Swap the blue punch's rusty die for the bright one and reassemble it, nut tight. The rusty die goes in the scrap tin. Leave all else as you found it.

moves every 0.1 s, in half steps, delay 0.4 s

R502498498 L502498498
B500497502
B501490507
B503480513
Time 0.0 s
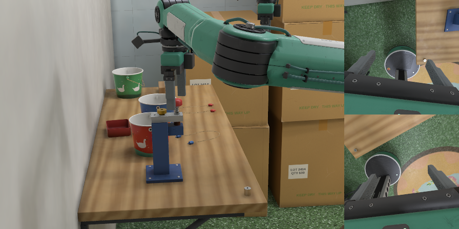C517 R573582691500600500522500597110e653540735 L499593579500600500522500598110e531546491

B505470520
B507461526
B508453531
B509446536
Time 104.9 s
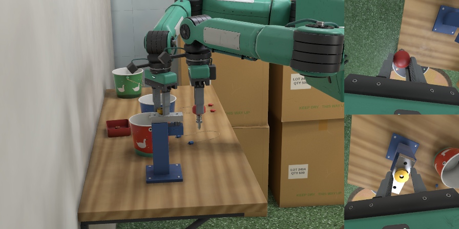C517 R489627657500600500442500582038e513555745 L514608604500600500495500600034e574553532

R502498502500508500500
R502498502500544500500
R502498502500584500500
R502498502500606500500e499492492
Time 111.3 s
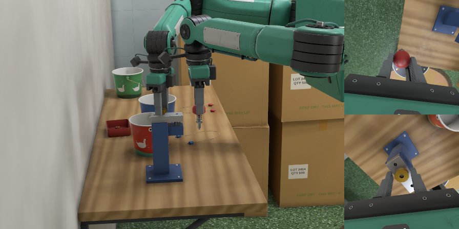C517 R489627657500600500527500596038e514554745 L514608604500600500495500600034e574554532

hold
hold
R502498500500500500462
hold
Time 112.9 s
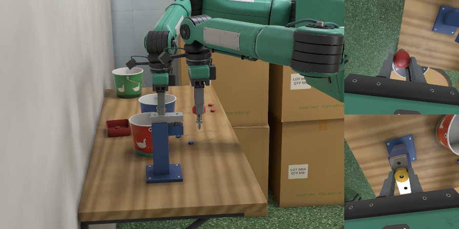C517 R489627657500600500520500598028e513554745 L514608604500600500495500600034e574553532

R502498500498610500500
R502498500498610500500e502488498
R502498500498610500500
R502498500500610500500
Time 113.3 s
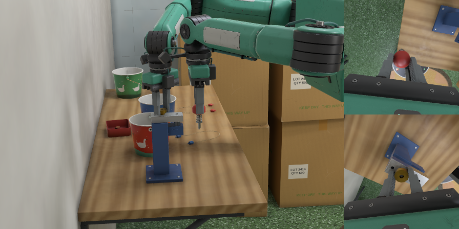C517 R489627657500600501584500554028e514552744 L514608604500600500495500600034e574553532

R502498500500612500500
R502498500500610500500
R502498500500610500500
R502498500500610500500e501486492
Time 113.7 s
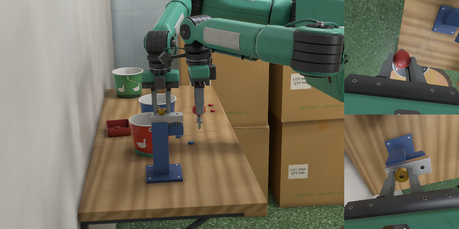C517 R489627657500600500599500487028e514550744 L514608604500600500495500600034e574553532

R502498500500610500500
R502498500500610500500
R500498500500610500500
R500498500500610500500
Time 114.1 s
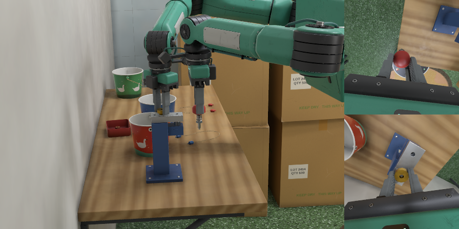C517 R489627657500600500550500413028e514547743 L514608604500600500495500600034e574553532

R500498500500610500500
R500498500500610500500e503482492
R502498500500608500500
R502498500500608502500
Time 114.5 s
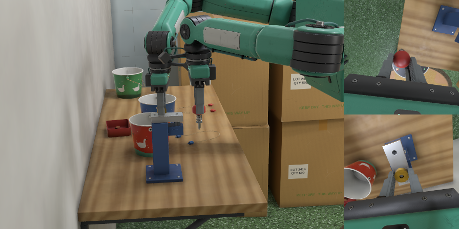C517 R489627657500600500482500402028e514545743 L514608604500600500495500600034e574553532

R502498500500602502500
R502498500498566500500
R502498500498526500500
hold
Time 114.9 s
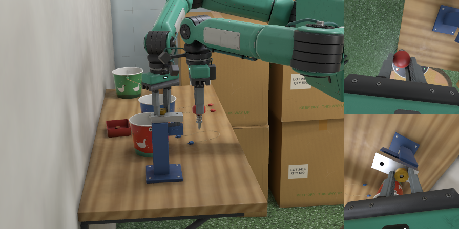C517 R489627657500600500417500445028e515542741 L514608604500600500495500600034e574553533

hold
R502498500500498500510
hold
hold
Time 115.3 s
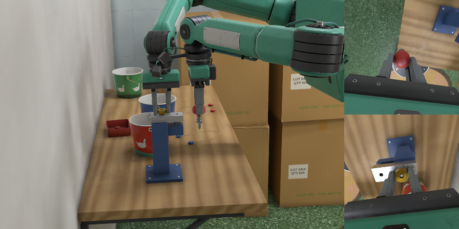C517 R489627657500600500400500491028e516540740 L514608604500600500495500600034e574553532

hold
R502498502500492502500
R502498502500456502500
R502498502500416500500
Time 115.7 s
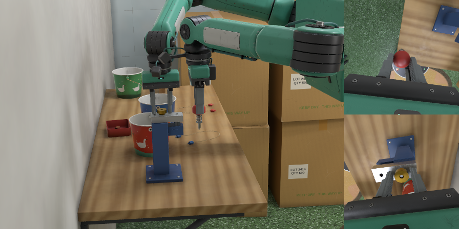C517 R489627656500600500400500491038e515540740 L514608604500600500495500600034e574553532

R500498502500394500500
R500498502500390500500e496518502
R502498502500390500500
R504498502500390500500
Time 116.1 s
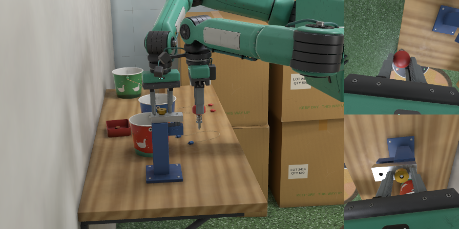C517 R489627656500600500402500478038e515540741 L514608604500600500495500600034e574553532

R504500502500390500500
R502498502500390502500e496516496
R500498502500390502500
R502498500500392500500
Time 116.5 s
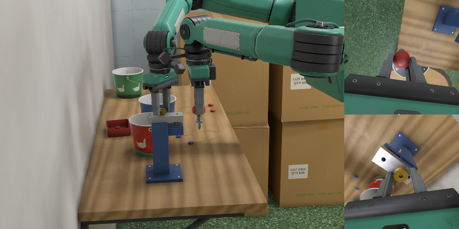C517 R488627657500600500447500415038e515544742 L514608604500600500495500600034e574553532

R502500502500392500500
R502498502500390500500e498512498
R502498502500390500500
R502498500500390500500
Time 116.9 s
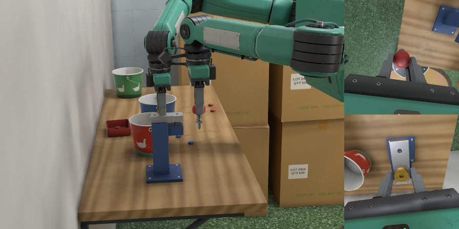C517 R488627657500600500525500403038e514547743 L514608604500600500495500600034e574553532

R502500500500390500500
R502498502500390500500e498510498
R502498502500390500500
R502498502500392502500
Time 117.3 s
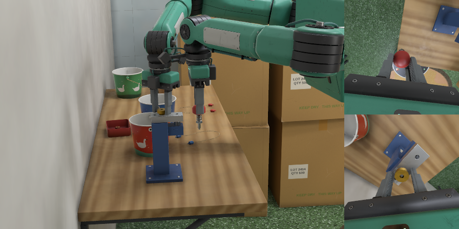C517 R488627657500600500591500459038e514550744 L514608604500600500495500600034e574554532

R502500502500392500500
R502498502500390500500e498510496
R502498502500390500500
R502498500500390500500
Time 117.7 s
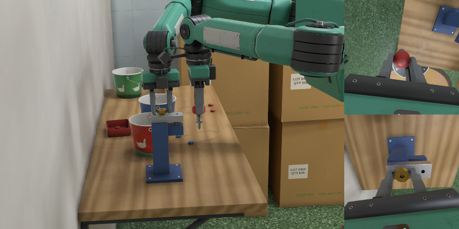C517 R488627657500600500593500538038e514552745 L514608604500600500495500600034e574553532

R502498500500390500500
R502498502500390500500e500504498
R502498502500390500500
R502498502500398502500
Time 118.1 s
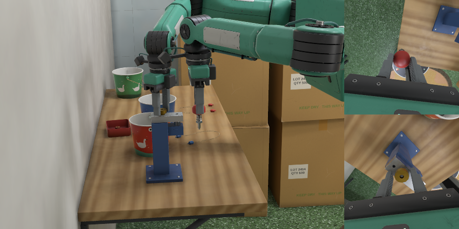C517 R489627657500600500537500593038e513554745 L514608604500600500495500600034e574553532

R502500502500436502500
R502498502500476500500
hold
R502498500500500500462
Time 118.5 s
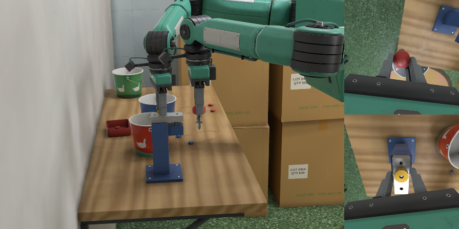C517 R488627656500600500459500591038e513555745 L514608604500600500495500600034e574553532

hold
hold
R502498502
R502498502500508500500
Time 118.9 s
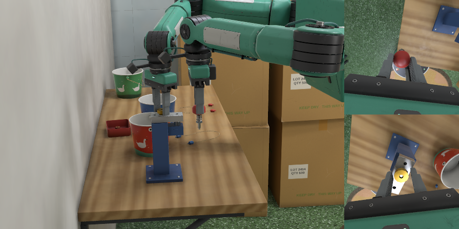C517 R488627657500600500442500582038e513556745 L514608604500600500495500600034e574553532

R502498502500542500500
R502498502500580500500
R502498502500600500500e499492492
R502498502500604500500
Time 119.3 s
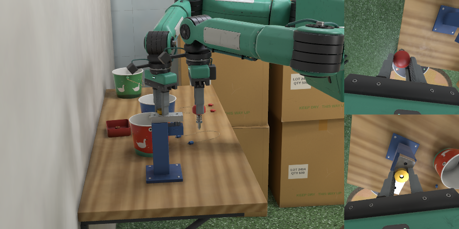C517 R488627656500600500442500581028e513556745 L514608604500600500495500600034e574553532

R502498502500604500500
R502498500500604500500
R502498500500604500500
R502498500498604500500e499494492
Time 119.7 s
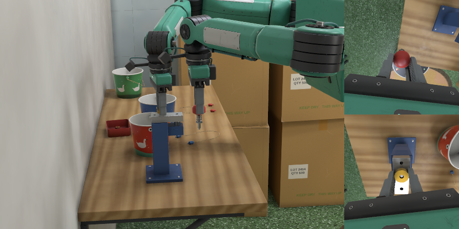C517 R488627657500600500487500599028e513555745 L514608604500600500495500600034e574553532

R502498500498604500500
R502498500500604500500
R502498500498604500500
R502498500498604500500e499492492
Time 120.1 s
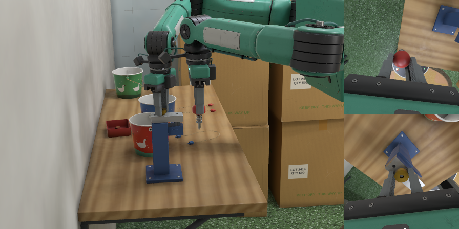C517 R488627657500600500566500575028e514553745 L514608604500600500495500600034e574553532

R502498500500604500500
R502498500500604500500
R502498500500604500500
R502498500500604500500e501488494
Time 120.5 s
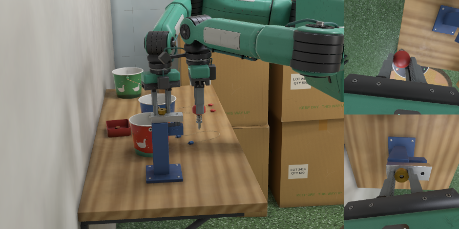C517 R489627657500600500598500518028e514552745 L514608604500600500495500600034e574553532

R500498500500604500500
R500498500500604500500
R500498500500604500500
R500498500500606500500
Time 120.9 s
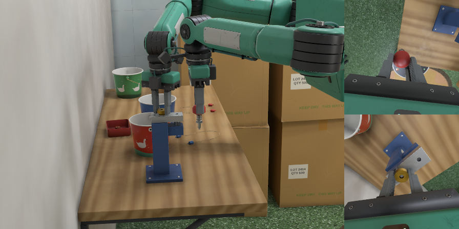C517 R489627657500600500583500445028e514550744 L514608604500600500495500600034e574553532

R500498500498604500500
R500498500498600502500e501486492
R500498500500586502500
R502498500500572500500
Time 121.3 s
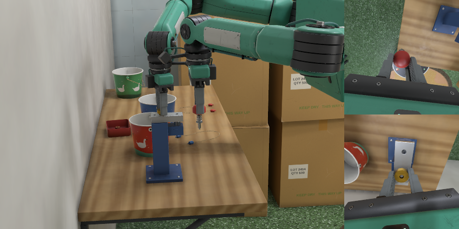C517 R489627657500600500522500402028e514547743 L514608604500600500495500600034e574553532

R502498500500562500500
R502498500498560500500
R502498500498558500500
R502498500498556500500
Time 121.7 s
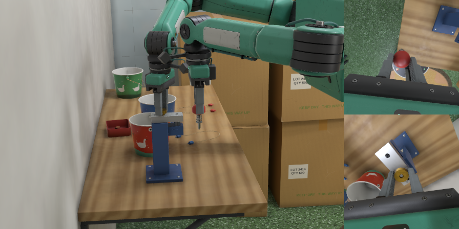C517 R488627657500600500455500411029e515544742 L514608604500600500495500600034e574553532

R502498500500536500500
R502498500500514500500
R502498500500504500500
hold
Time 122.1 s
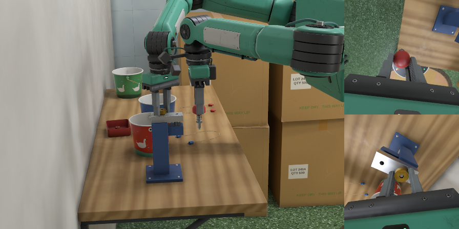C517 R489627657500600500419500442029e515543742 L514608604500600500495500600034e574553532

R502498500500502500513
hold
hold
hold
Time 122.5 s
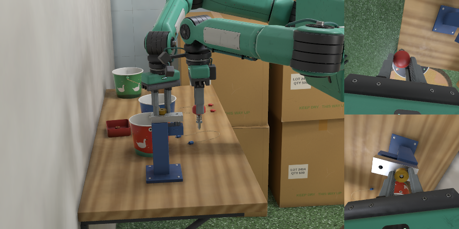C517 R489627657500600500413500451029e515543742 L514608604500600500495500600034e574553532

R502496502
R502490502
R502482502 L502498504
R502470502 L498498518
R505462506 L492498539
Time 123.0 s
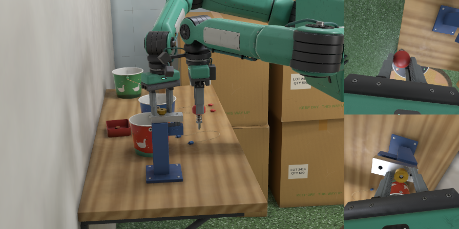C517 R489627656500600500413500452042e515543741 L514608604500600500495500600034e574553532

R509462529e511478525 L483498570
R512466561e517478553 L477500593
R517470591e524484582 L474500607
R523476606e532490597 L473498609
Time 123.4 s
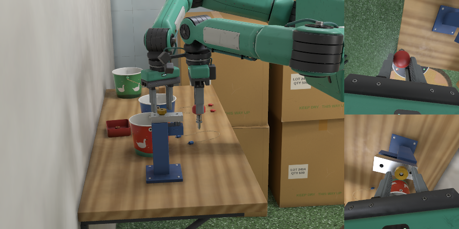C517 R489623656500600500412500452042e516540743 L513608606500600500495500600034e571553535

R525480612 L472498607
R525482610 L474500603
R525484610 L474500601500500502500
R527486610 L475500597
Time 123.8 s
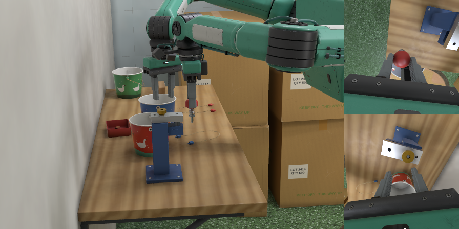C517 R491617667500600500412500452042e519536753 L508608622500600500495500600034e561553546

R525486608e559510593 L481500576
R524486604e561512584 L489498551
R520488582 L496498522
R515492555
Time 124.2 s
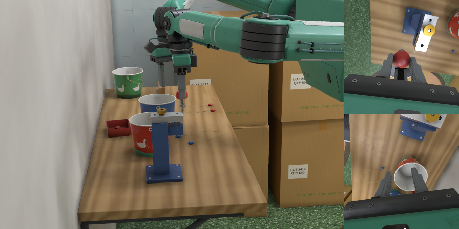C517 R495613691500600500412500452042e529536776 L502608645500600500495500600034e550553565

R509496525
hold
hold
hold
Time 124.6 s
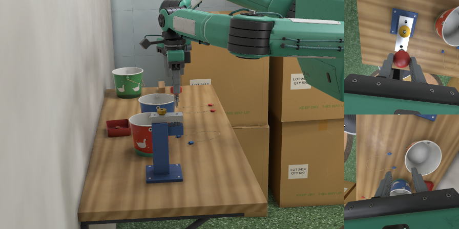C517 R500611714500600499413500452042e543540797 L499608658500600500495500600034e545553576

hold
hold
R504496498
L504496496
